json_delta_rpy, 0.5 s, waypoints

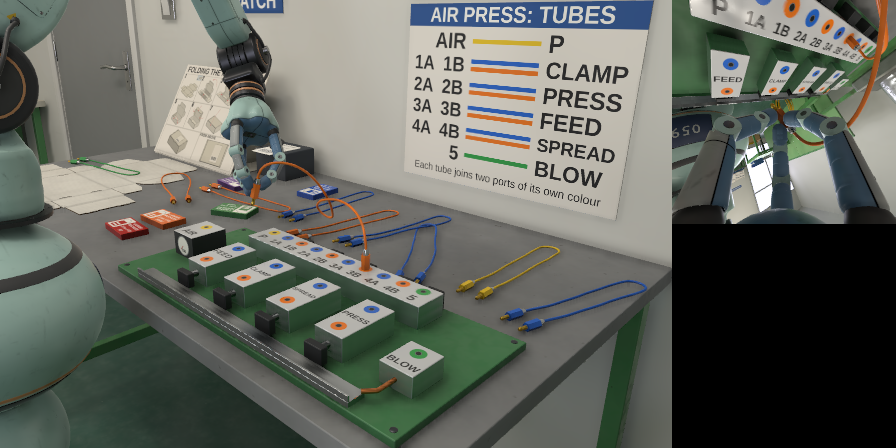R 296 -172 153, -49 -49 -72, -16 -76 63, 9, tips 0 -17 147, 10 2 144, -10 0 145. Base. Camera -382 -778 406, 78 52 -34, 55 -83 0

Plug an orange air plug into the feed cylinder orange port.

{"arm": {"position": {"x": -41.1, "y": 28.6, "z": -11.4}, "rotation": {"roll": -5.9, "pitch": -5.0, "yaw": -32.4}, "grip": 0.00, "thumb": {"thumb_x": 0.0, "thumb_y": 0.1, "thumb_z": 0.0}, "index": {"index_x": -13.6, "index_y": -2.9, "index_z": -7.9}, "middle": {"middle_x": 13.7, "middle_y": 0.1, "middle_z": -7.0}}, "base": {"forward": -0.1, "left": -0.1, "turn_left": 0.0}}
